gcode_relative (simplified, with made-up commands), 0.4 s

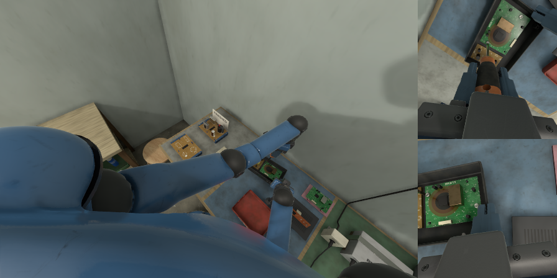R 448 -290 845, 62 -25 -74, -38 -92 -1, 2. L 551 -204 970, 0 0 -100, -100 6 0, 33. Base. Camera 99 21 1622, 54 17 -83, 30 -95 0

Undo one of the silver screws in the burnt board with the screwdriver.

T1 G91 G1 X0.0 Y0.0 Z0.0 A0.0 B0.0 C0.0 S0.3
T2 G91 G1 X1.4 Y-1.7 Z0.2 A0.0 B0.2 C-49.0 S23.0
